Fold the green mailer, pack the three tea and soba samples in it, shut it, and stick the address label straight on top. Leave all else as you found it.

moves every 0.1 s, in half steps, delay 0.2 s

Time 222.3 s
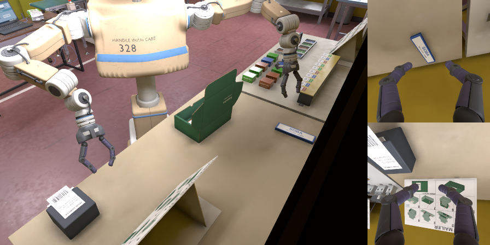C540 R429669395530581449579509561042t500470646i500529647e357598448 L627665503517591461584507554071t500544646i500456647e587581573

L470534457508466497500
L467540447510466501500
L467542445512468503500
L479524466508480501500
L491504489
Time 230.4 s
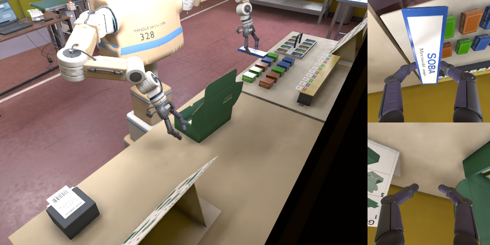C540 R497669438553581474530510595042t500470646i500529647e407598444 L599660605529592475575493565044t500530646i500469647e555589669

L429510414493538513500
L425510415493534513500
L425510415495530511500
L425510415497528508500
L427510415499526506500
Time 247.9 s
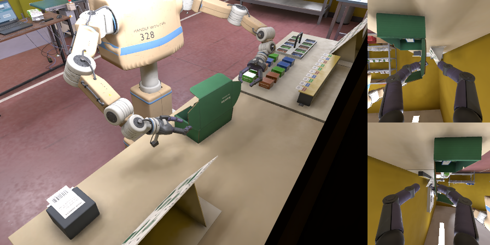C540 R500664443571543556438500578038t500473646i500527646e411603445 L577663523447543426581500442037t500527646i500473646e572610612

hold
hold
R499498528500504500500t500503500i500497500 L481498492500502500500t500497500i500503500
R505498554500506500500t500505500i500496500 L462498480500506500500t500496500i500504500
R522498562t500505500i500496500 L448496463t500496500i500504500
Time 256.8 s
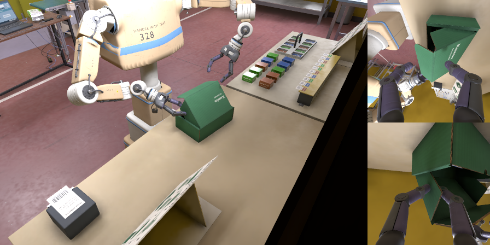C540 R500679482588542476527500596000t500496644i500511646e400638461 L534652518451586485568527432069t500543646i500458647e564583582

L451528454
L473538474496500498500
L491548491496498496500
L500538500
L500518502
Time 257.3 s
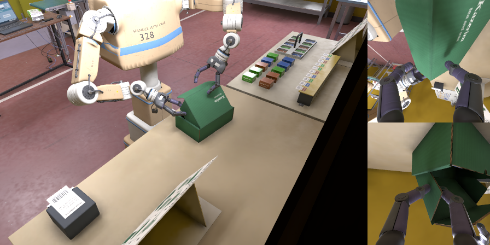C540 R500679482588542476527500596000t500496644i500511646e400638461 L521660505451586484568526431069t500543646i500458647e557589571

hold
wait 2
Rt500503499i500489494
R498500504t500501500i500499500
Rt500498500i500502500 Lt500501500
Rt500495500i500503500
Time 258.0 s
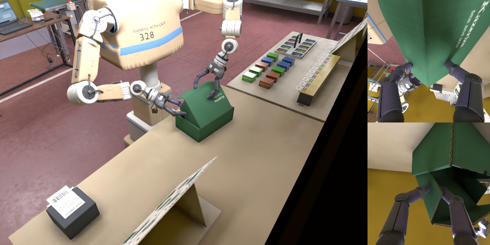C540 R500679482588542476527500596000t500496644i500512647e400638461 L521664505452586483569525432069t500543646i500458647e557590571

Rt500486501i500509499
Rt500481501i500513499
Rt500487501i500508500
Rt500494501
hold
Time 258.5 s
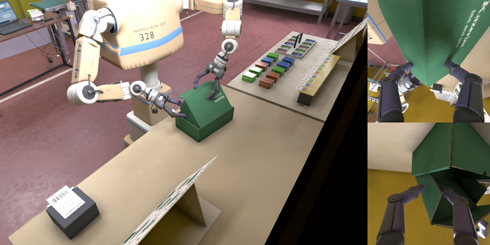C540 R500679482587542476526500596029t500478645i500523646e400638461 L521664505452586483569525432069t500543646i500458647e557590571

Ri500499500
hold
R498496504
hold
R496498504
R489502513
R476510526500502500500 Lt500499500
R465514530500500500500
R460512522498496502500
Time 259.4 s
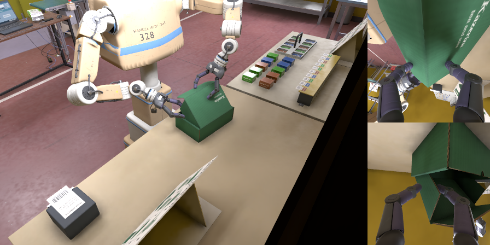C540 R497680485587542476527500596029t500477646i500523646e399640463 L521664505452586483569525432069t500543646i500458647e557590571

R456508500499486506500
R453502472501476510500
R447498453501468512500
R443496447501462512500
R447494453502464516500
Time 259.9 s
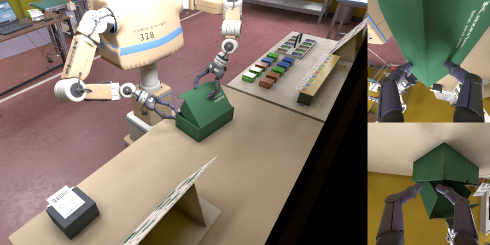C540 R485683482587547489512502599029t500477646i500523646e386626456 L521664505452586483569525432069t500543646i500458647e557590571

R456488460502468520500
R465480467500474526500
R472474477497478532500e491434489
R478470482495480535500
R482468482495480535500
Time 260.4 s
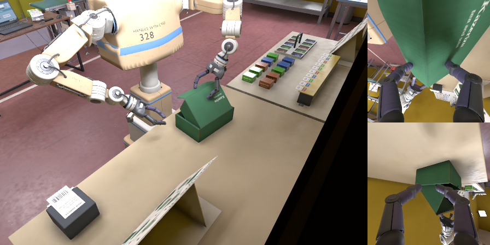C540 R474680472577563511485501599029t500477646i500523646e375604452 L521664505452586483569525432069t500543646i500458647e557590571

R485474485495484529500
R491486493
Lt500500501
hold
R500496502500500502500
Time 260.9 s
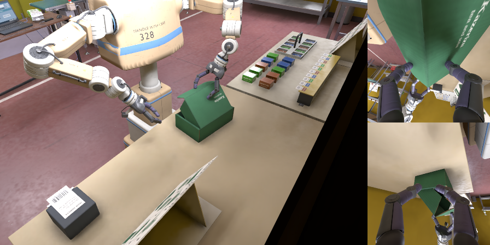C540 R471676469563576516475500597029t500477646i500523646e377597450 L521664505452586483569525432069t500543646i500458647e557590571

Lt500499500
hold
L502504504495504494500
L509518505487506487500
L513528505482506484500
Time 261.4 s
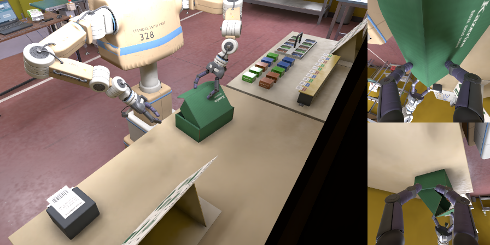C540 R471676469562577516475500597029t500477646i500523646e377597450 L522664504453587482568523431069t500543647i500457647e557590571

L512532501483504486500
L510532497487502487500i500502500
L508532495487500489500t500497500i500505500
L502534502485500485500t500494499i500510499
L497536508480500480500i500511499
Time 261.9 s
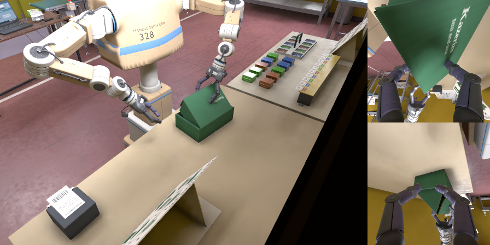C540 R471676469562577516475500597029t500477646i500523646e377597450 L524671503463589473568506426071t500542647i500455647e560594575

L489536515478500478500
L486534519478498480500i500508500
L488526517485498487500t500499500i500505500
L495514513493500495500t500499500i500502500
Lt500499500i500501500
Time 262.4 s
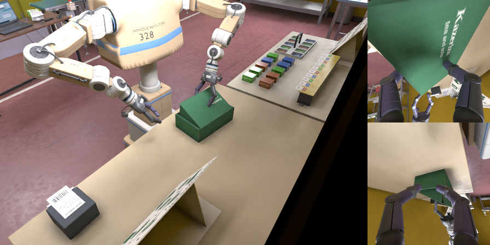C540 R471676469562577516475500597029t500477646i500523646e378597450 L523680505479587455567479428066t500541646i500459647e564601582

Li500501500
L500502504i500501500
L500502504t500498501
Li500503500
Lt500496500i500507499
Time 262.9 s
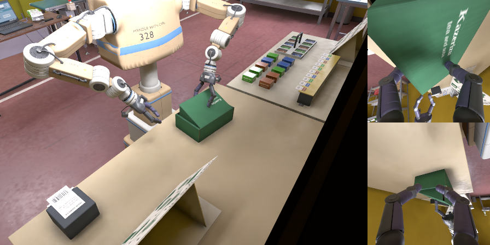C540 R471676469562577516475500597029t500477646i500523646e378597450 L522681506479586454566478428071t500543646i500455647e564602582

Lt500495500i500509500
L499502506t500496500i500506500
L493502511504500504500t500499500i500501500
L489504515509500507500t500501500i500498500
L489506515513500513500
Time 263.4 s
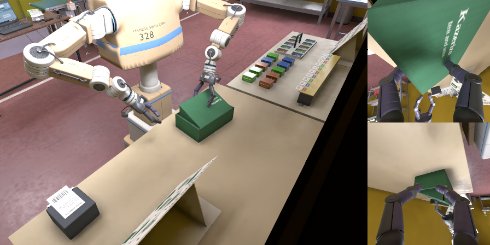C540 R471676469562577516475500597029t500477646i500523646e378597450 L522681506479587455566479428072t500544646i500456647e564602582

L491508513518500516500t500499500
L495510509522500520500t500495500i500506500
L499512506526500524500t500490500i500512499
L500512504526500524500t500488500i500513499
L498510504522498520500i500511499
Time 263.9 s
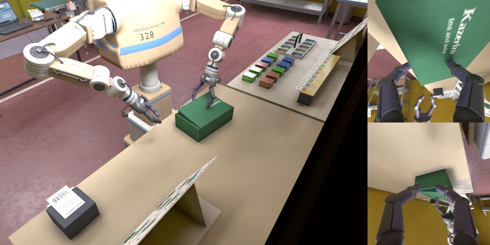C540 R471676469562577516475500597029t500477646i500523646e377597450 L520683508466589469568500426072t500547646i500458647e562602579

Lt500503500i500492500
L495506509507500505500t500506501i500489501
L497508508t500506501
Lt500506501
hold
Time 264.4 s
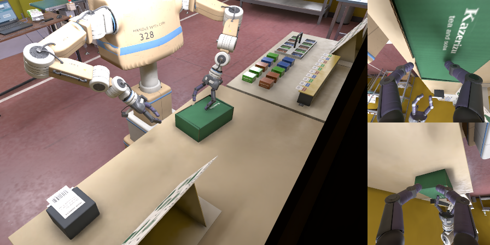C540 R471676469562577516475500597029t500477646i500523646e377597450 L520683508459588476568512427068t500543646i500458647e560602576

L501496508t500506501
L508462517
L519434530504500502500t500505500
L533430549t500499500
L544448564502500500500t500497500
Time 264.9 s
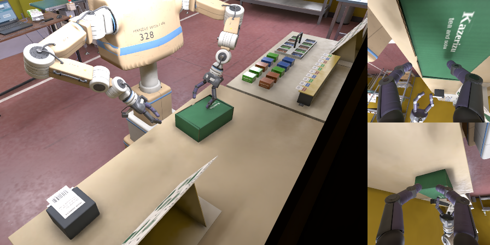C540 R471676469562577516475500597029t500477646i500523646e378597450 L522678510459588477568513428076t500548647i500456647e561601577

L558466577t500497500
L569478586504500502500e533474575
L571486590
L569490590502500504500
L569492592
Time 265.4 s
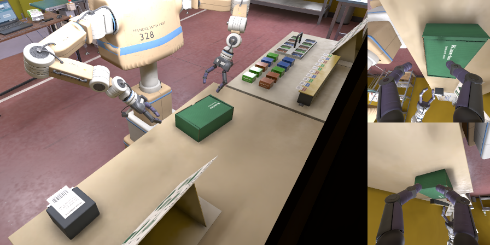C540 R471675469562577516475500597029t500477646i500523646e377597450 L536668528459588478568514428074t500546646i500456647e571592595

L556492577
L530494545
L508496515502498500500
L500498500
hold
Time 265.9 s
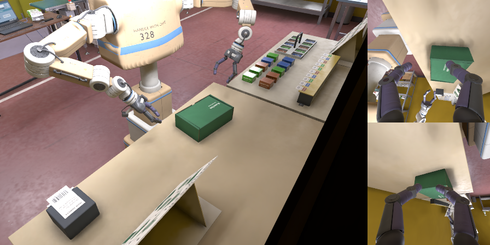C540 R471675469562577516475500597029t500477646i500523646e377597450 L549667546458588478569515429074t500546646i500456647e575590614

B499499501
B497494502
B494485503
B491476504
B488469505
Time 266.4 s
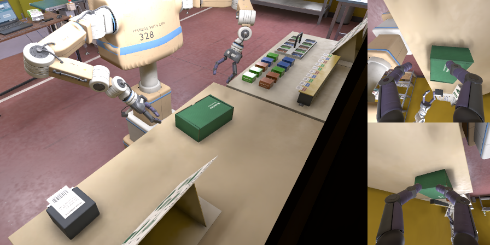C540 R470675469562577516475500597029t500477646i500523646e377597449 L548667546458588478569515429074t500546646i500456647e573590614

B486461507
B483454508
B481450509
B480447509
B480445509
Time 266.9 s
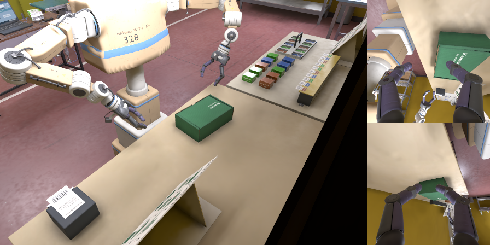C540 R453676460562577518472500596029t500477646i500523646e362597439 L529667538458588477571515431074t500546646i500456647e555590608

B479443510
B480445510
B481448509
B482451508
B484459507
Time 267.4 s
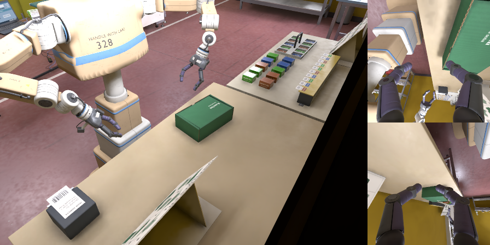C540 R427676444561577520469500595029t500477646i500523646e335597419 L500667526460588476573515434074t500546646i500456647e521590595

B487465506
B489472505
B493481504
B496490502
hold
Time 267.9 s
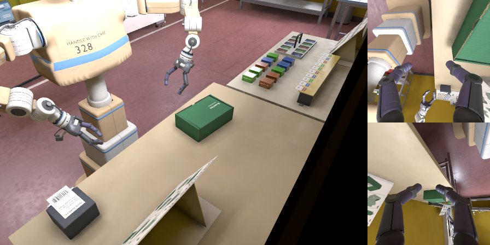C540 R413676436561576522467500594029t500477646i500523646e322597408 L485667519460588475575515435074t500546646i500456647e504590589

hold
L498498504
hold
hold
hold
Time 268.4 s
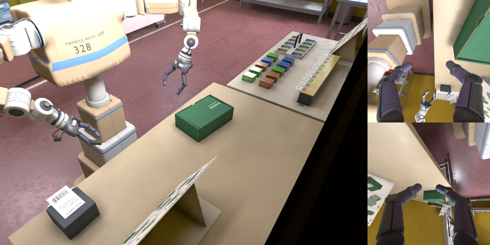C540 R413675436561577521467500594029t500477646i500523646e322597408 L484667519460588475575515436074t500546646i500456647e503590589

hold
R496498498504504498500t500498500i500501500
R478500478521526490500t500496500i500504500
R456502456540548482500
R440500443550558479500
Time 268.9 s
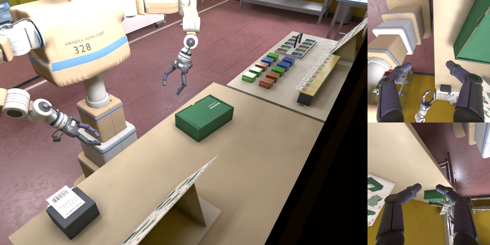C540 R412676435563575522470497595031t500476646i500523646e321597408 L484667519460588475575515435074t500546646i500456647e503590589

R438498442552560477500
R438494442554560477500
R438492440554562477500
R436490438554562477500
R436486440554560477500
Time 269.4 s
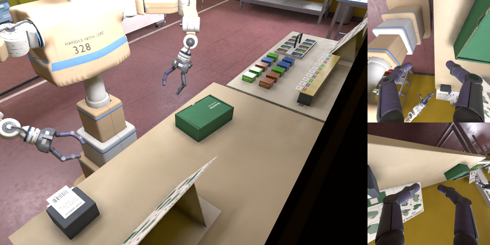C540 R398675419584553512516454587037t500473646i500527646e302596417 L484667519460588475575515436074t500546646i500456647e503590589

R436482440556560477500
R436478440556558477500
R436474438556558479500
R434468436556556481500
R429464434554556481500
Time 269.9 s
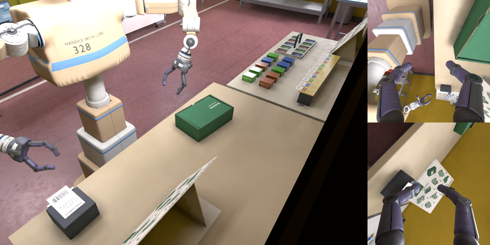C540 R381671402592536486539416537037t500473646i500527646e297594421 L484667518460588475575515436074t500546646i500456647e503590588

R434464440549550483500
R458474462531532489500
R487488485
R500496500
hold
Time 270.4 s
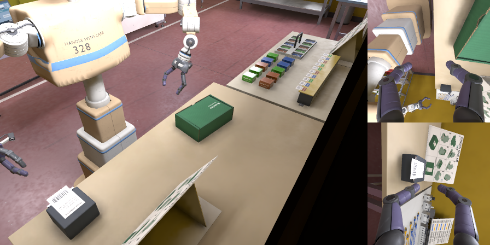C540 R366664387587534464532406487037t500473646i500527646e291588426 L484667519460588475575515436074t500546646i500456647e503590588

R502504504
R514536499497502494500
R530568495495502486500e579596444
R540586494492504485500e588628453
R540590498492506483500e571636489
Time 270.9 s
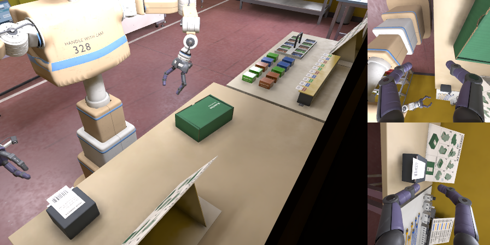C540 R368669386587531463529405488037t500473646i500527646e294592423 L484667519460588475575515436074t500546646i500456647e503590588

R542572498492504485500e550620513
R540554496495504488500e532590523
R539530488e520554516
R543514484e517528504
R544504482498502500500e516510498
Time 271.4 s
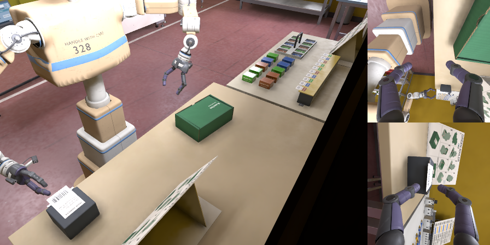C540 R380688383590518460516402493037t500473646i500527646e311624421 L484667519460588475575515436074t500546646i500456647e503590589

R539500484e516510496
R523498490
hold
hold
hold
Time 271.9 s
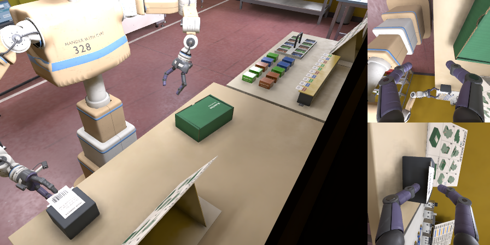C540 R388689379589517459516402493037t500473646i500527646e314626421 L484667518460588475575515435074t500546646i500456647e503590589

Rt500505500i500495500
hold
Rt500505500i500495500
Rt500505500i500495500
Rt500505500i500495500
Rt500505500i500495500
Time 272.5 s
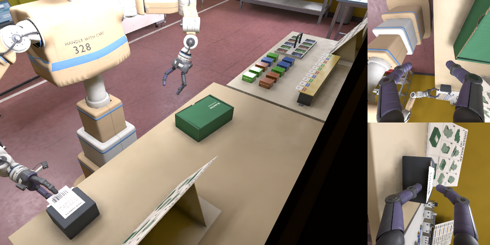C540 R388689379589517459516402493028t500478646i500522646e314626421 L484667518460588475575515436074t500546646i500456647e503590588

Rt500505500i500495500
Rt500505500i500495500
Rt500505500i500495500
Rt500505500i500495500
Rt500505500i500495500
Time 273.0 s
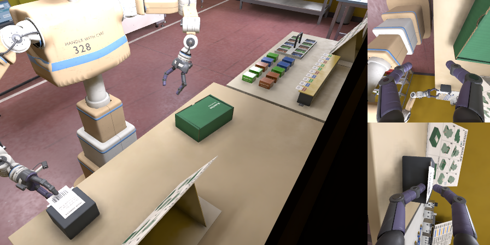C540 R388689379589517459516402493011t500486646i500515647e314626421 L484667518460588475575515436074t500546646i500456647e503590588

Rt500505500i500495500
Rt500505500i500495500
Ri500495500
Rt500502499i500497498
Rt500505497i500491495
